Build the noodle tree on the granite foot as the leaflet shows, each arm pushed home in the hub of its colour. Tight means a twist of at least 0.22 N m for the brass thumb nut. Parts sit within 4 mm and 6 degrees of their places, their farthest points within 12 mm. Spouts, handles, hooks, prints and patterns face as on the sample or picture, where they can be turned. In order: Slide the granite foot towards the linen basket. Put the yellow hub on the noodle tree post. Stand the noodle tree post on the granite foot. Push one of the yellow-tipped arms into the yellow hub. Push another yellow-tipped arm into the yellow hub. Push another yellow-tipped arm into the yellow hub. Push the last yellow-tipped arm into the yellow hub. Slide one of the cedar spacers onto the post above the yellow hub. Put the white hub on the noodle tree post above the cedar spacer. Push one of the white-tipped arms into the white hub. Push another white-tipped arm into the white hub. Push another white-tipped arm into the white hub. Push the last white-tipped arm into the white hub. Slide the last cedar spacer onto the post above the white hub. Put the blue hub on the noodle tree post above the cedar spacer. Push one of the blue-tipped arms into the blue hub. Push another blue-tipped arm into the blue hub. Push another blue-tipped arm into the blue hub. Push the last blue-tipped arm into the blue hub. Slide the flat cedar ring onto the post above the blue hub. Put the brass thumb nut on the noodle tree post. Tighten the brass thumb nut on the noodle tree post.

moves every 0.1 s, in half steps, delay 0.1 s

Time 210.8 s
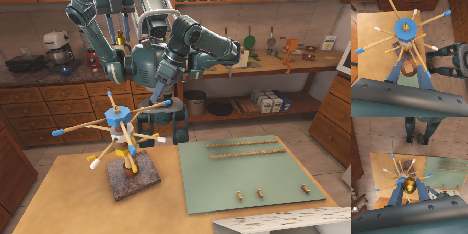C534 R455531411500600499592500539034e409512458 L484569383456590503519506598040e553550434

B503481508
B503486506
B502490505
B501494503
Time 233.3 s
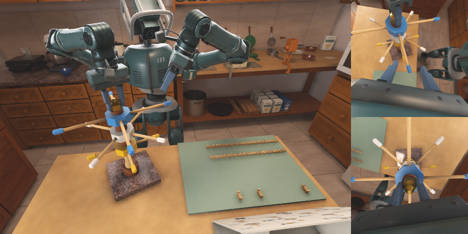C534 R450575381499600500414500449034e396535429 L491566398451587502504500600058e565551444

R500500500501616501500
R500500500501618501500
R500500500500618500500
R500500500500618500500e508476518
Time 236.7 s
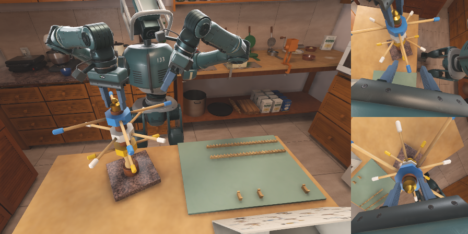C534 R450575381500600501403500524048e396533430 L491566398451587502504500600058e566551444

R500500500500382500500e498514490
R500502500500382500500
R500500500500382500500
R500500500500380500500
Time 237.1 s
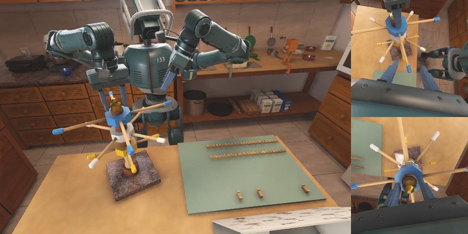C534 R450575381499600501418500443048e395537428 L491566398451587502504500600058e566551444

R501500499500382500500e497512495
R501502501500382500500
R501500501500384500500
R500500500500382500500
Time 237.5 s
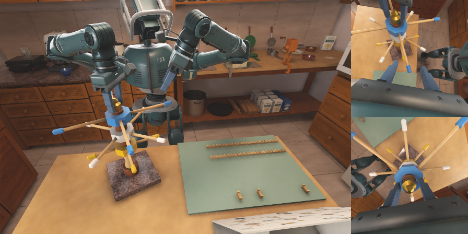C534 R451576381498600499489499401048e395540426 L491566398451587502504500600058e566551444

R500500500500384500500
R500500500500398500500
R500500500500422500500
R500500500500452500460e497500500
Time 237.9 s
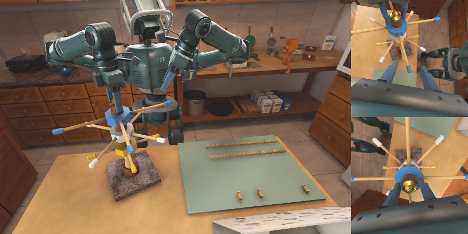C534 R451576381499600498565499424048e394543424 L491566398451587502504500600058e566551444

R500500500500478500460
R500500500500494500460
R500500500500500500465
hold
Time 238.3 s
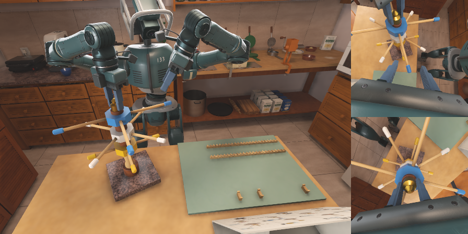C534 R451575381499600498581499441034e393543424 L491566398451587502504500600058e566551444

hold
R500500500500516500500
R500500500500542500500
R500500500501568499500
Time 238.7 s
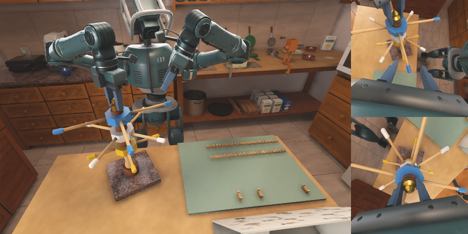C534 R451576381499600498575499434034e393543424 L491566398451587502504500600058e566551444

R500500500501592499500
R500500500500606500500
R500500500500610500500e505482510
R500500500501610501500
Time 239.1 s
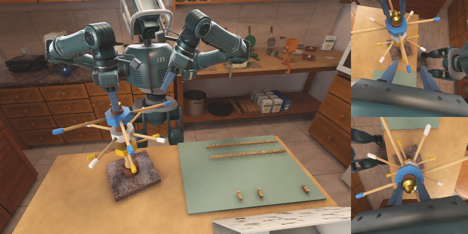C534 R451576381499600499518499402034e394542425 L491566398451587502504500600058e566551444

R500500500501612501500
R500500500500612500500
R499500501500612500500
R499500501500610500500e503482511
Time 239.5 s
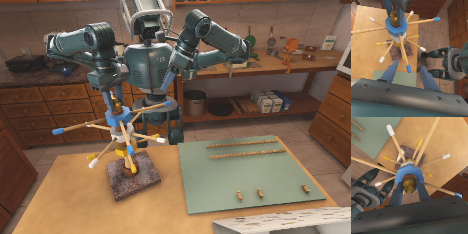C534 R451576381499600500442499419034e395539427 L491566398451587502504500600058e566551444

R499500501500612500500
R500500500501612501500
R500500500503610500500
R500500500500612500500
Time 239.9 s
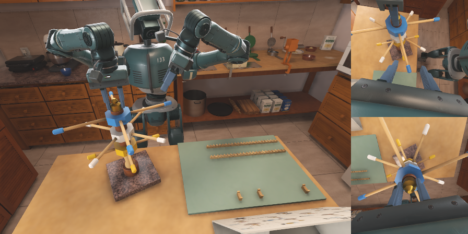C534 R450576381500600501401500486034e396535429 L491566398451587502504500600058e566551444

R499500501500612500500e504478517
R500500500500612500500
R500500500500614500500
R500500500500602500500
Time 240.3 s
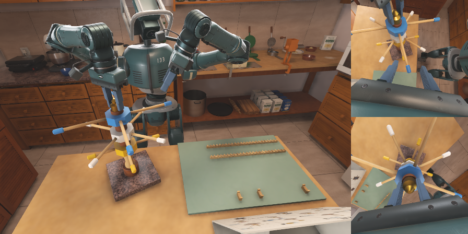C534 R451576381502600501421501562034e396532432 L491566398451587502504500600058e565551444

R499500501500578500500
R497500500501558501500
R497500500501544501500
R497500500500532500500
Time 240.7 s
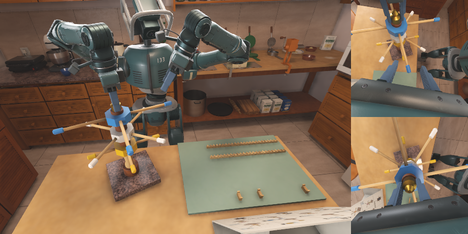C534 R451576381502600500465501594034e397529434 L491566398451587502504500600058e565551444

R499500501500524500500
R499500501500518500500
hold
hold
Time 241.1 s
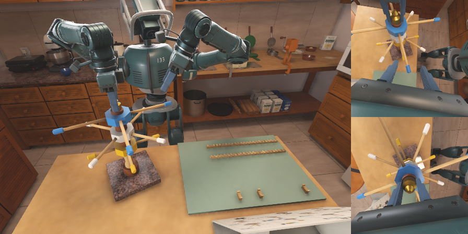C534 R450576381502600500476501597034e397528434 L491566398451587502504500600058e565551444

R499500501500514500500
R499500501500526500500
R500500503500532500500
R501500501500534500500
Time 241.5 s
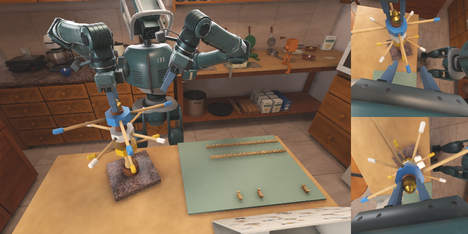C534 R450576381502600499488501599034e398528435 L491566398451587502504500600058e565551444

R501500501500532500500
R500500500501534501500e509490508
R499500501501534501500
R499500501500532500500
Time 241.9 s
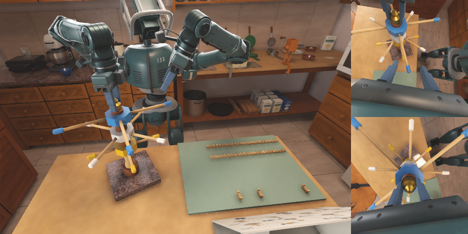C534 R451576381502600499511501599034e399526436 L491566398451587502504500600058e565551444

R499500501500520500500
R499500501500508500500
hold
hold
R500500500500496500500
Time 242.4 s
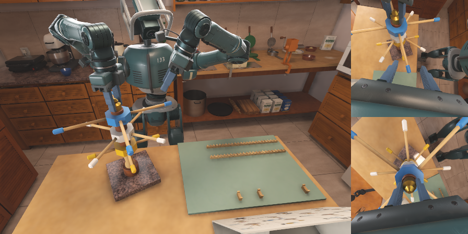C534 R450576381502600499522501598033e399525437 L491566398451587502504500600058e566551444

R500498500500492500500
R500498500500492500500
hold
hold
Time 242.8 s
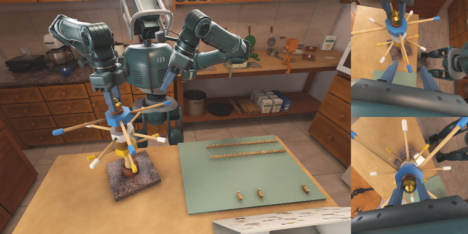C534 R450576381502600499519501598033e399525437 L491566398451587502504500600058e566551444

hold
R500498500500498500500
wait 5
R500498500500498500515
hold
hold
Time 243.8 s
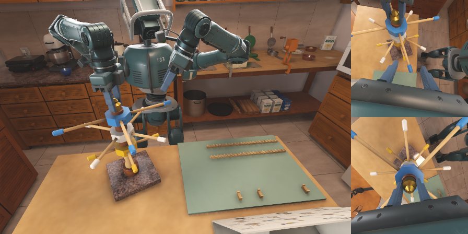C534 R450575381502600499518501598044e399525436 L491566398451587502504500600058e566551444

hold
R500488500
R499466501
R493440507500502500500
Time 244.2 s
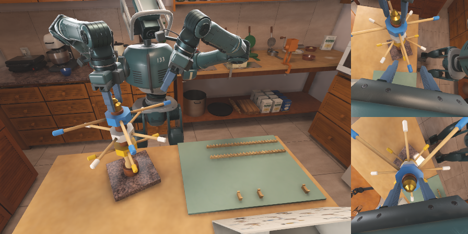C534 R450574381502600499517500598048e399525437 L491566398451587502504500600058e566551444

R484422521
R465426539
R443452561
R428472575
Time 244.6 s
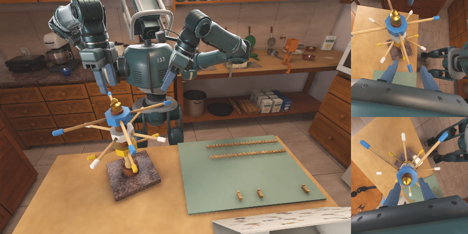C534 R443559389502600499518501598048e394520444 L491566398451587502504500600058e566551444

R426478576e416482564
R434482568e427492555
R452488551e441506533
R471494530e460512512
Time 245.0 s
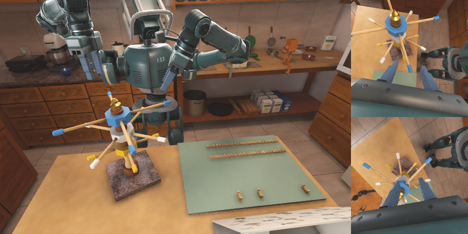C534 R431555402502600498518501598048e381517454 L491566398451587502504500600058e566551444

hold
R499500501
hold
hold
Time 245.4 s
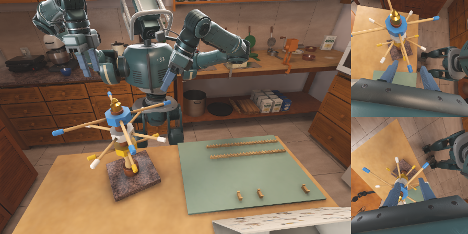C534 R428555404502600499518501598048e375519455 L491566398451587502504500600058e566551444

hold
hold
R499500499
hold
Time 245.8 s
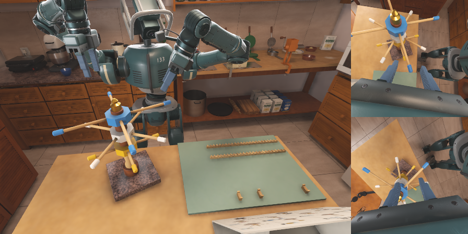C534 R428555404502600499518500598048e376519455 L491566398451587502504500600058e566551444

hold
hold
hold
hold
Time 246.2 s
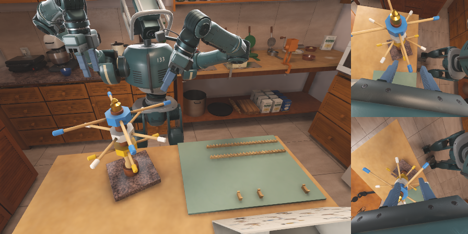C534 R428555404502600499518500598048e376519455 L491566398451587502504500600058e566551444

done
